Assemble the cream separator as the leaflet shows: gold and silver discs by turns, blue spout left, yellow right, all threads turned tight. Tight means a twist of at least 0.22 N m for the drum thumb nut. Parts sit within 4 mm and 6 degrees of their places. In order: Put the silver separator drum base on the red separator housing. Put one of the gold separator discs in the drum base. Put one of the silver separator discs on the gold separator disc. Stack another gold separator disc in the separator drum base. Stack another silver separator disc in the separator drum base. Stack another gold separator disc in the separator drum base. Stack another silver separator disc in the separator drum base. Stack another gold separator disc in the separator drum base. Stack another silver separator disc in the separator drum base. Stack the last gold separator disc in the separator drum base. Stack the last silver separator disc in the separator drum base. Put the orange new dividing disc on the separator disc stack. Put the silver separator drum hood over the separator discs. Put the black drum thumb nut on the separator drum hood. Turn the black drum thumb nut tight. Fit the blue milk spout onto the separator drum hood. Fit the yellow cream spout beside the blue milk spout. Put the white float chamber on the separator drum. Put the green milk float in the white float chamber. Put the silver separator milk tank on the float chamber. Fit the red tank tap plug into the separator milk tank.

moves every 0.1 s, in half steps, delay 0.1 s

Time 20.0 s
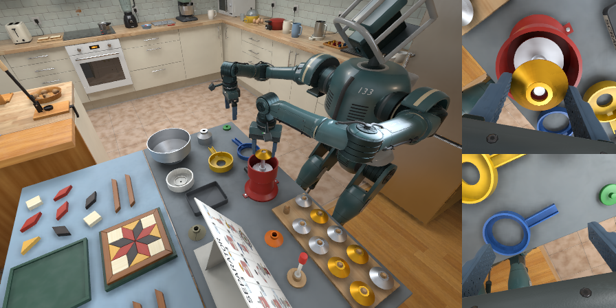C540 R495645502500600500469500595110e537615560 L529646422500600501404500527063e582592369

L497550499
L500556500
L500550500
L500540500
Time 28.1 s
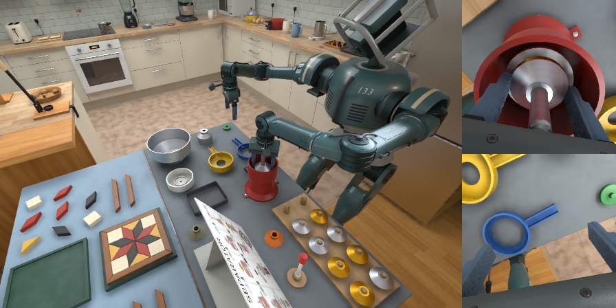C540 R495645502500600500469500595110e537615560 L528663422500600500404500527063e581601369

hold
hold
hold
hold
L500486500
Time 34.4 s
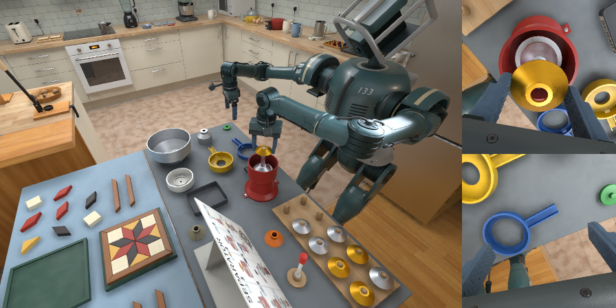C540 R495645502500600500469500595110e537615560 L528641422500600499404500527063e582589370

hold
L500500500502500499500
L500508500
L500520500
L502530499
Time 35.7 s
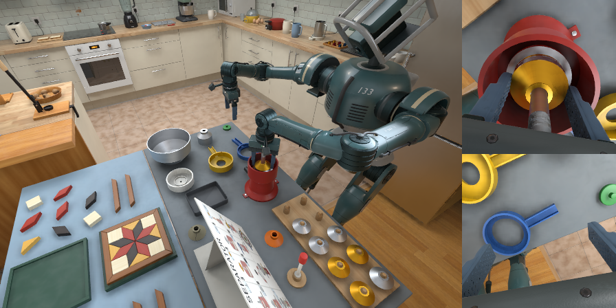C540 R495645502500600500469500595110e537615560 L528661422500600500404500527063e581600369

L500506500500500500508
hold
hold
hold
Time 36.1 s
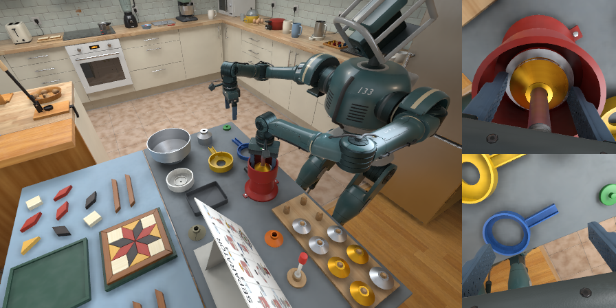C540 R495645502500600500469500595110e537615560 L528663422500600500404500527071e581601369

hold
L500488500
L500472500
L501446497
L505426491
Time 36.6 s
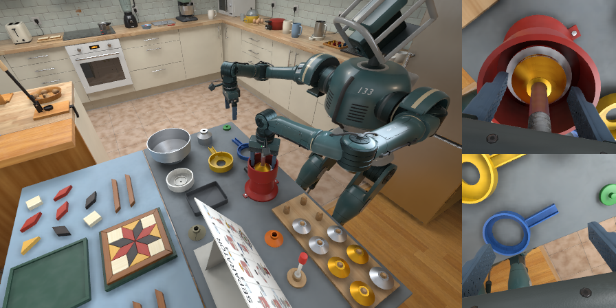C540 R495645502500600500469500595110e537615560 L529659422500600500404500527071e581599369

L514418478
L524424465500500500506
L532452450
L540488438
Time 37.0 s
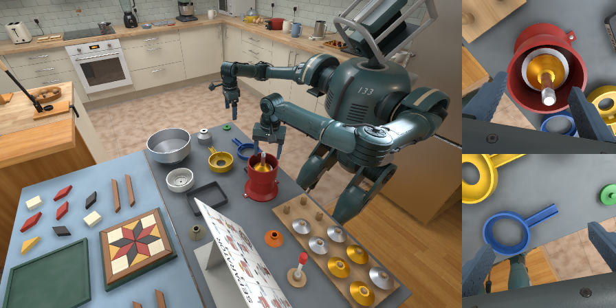C540 R495645502500600500469500595110e537615560 L532643416500600500404499527076e585591365

L543524430
L544548427
L544560427
L545564429
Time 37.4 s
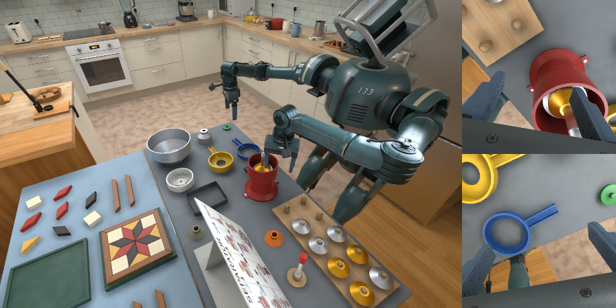C540 R495645502500600500469500595110e537615560 L541649401500600501404500527077e595593352

L545564431e559522456
L545562429
L543562430
L544564432
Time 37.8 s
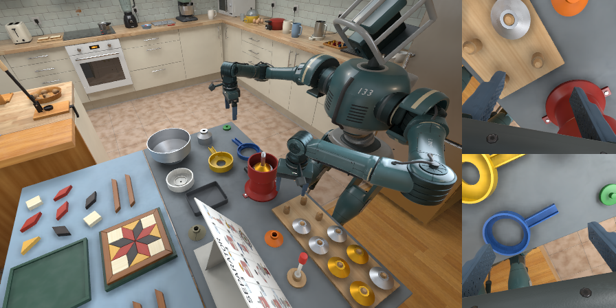C540 R495645502500600500469500595110e537616560 L551662386500600501404500527077e609599341

L539558436498500501500
L535550442
L525538458
L515524475
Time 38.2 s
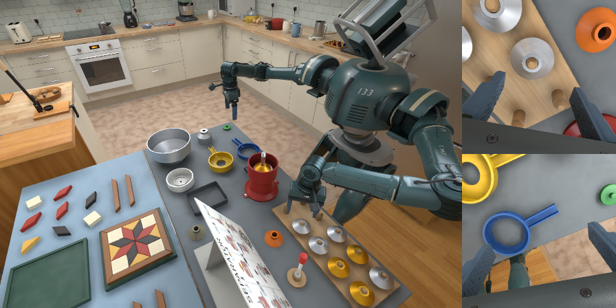C540 R495645502500600500469500595110e537616560 L559674373500600500404500527077e622604335

L506510489
L503502497
hold
hold
L498508501
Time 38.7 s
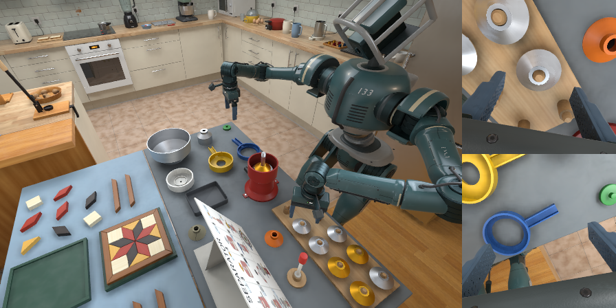C540 R495645502500600500469500595110e537616560 L561677371500600500404500527077e625606334

L498518501
L501532502
L500540500
L500540500
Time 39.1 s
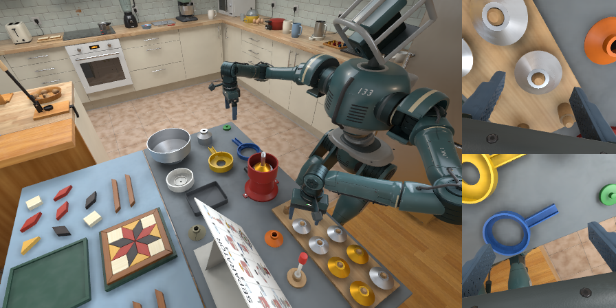C540 R495645502500600500469500595110e537616560 L561680371500600500404500527077e624607334

L500534500
L500524500
L500516500500500500480
L500508500
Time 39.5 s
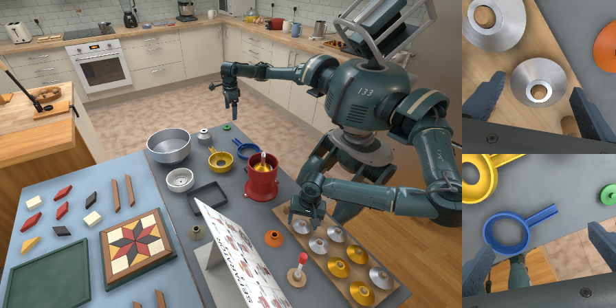C540 R495645502500600500469500595110e537616560 L561688371500600500404500527077e624611335

hold
hold
L500500500
hold
hold
L500500500500500500490
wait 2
L500488500
